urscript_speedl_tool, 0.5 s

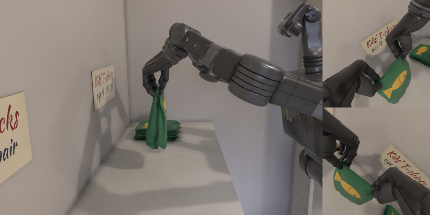R -23 157 1147, 1 100 -7, -99 0 -15, 0, tips 16 36 124, 22 52 126, 2 50 126, -13 47 121, -28 49 109. L -21 157 1022, -3 97 26, 92 12 -36, 2, tips 17 -33 125, 21 -52 126, 6 -49 126, -12 -47 121, -27 -49 109. Base. Camera 459, -1 21 98, 100 3 0

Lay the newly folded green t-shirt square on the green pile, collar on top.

speedl(in_tool([-0.093, -0.069, -0.009, 0.03, -0.01, -0.09]), a=5) # right
rq_move(255) # right
set_thumb([0.000, 0.000, 0.000]) # right
set_index([0.000, 0.000, 0.000]) # right
set_middle([0.000, 0.000, 0.000]) # right
set_ring([0.000, 0.000, 0.000]) # right
set_little([0.000, 0.000, 0.000]) # right
speedl(in_tool([0.119, 0.025, 0.022, 0.01, 0.00, -0.11]), a=5) # left
rq_move(254) # left
set_thumb([0.000, 0.000, 0.000]) # left
set_index([0.000, 0.000, 0.000]) # left
set_middle([0.000, 0.000, 0.000]) # left
set_ring([0.000, 0.000, 0.000]) # left
set_little([0.000, 0.000, 0.000]) # left
set_base([0.000, 0.000, 0.000])
